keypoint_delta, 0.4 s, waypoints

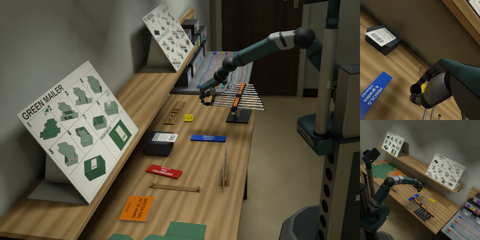R 86 853 1857, 0 100 0, -95 0 30, 11, tips 15 29 124, 16 66 125, 7 45 63. Base. Camera 1025, -3 45 89, 100 7 0

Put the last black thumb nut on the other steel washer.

R501499502488501502509501496t502510498i500491497m500499500 B500500406
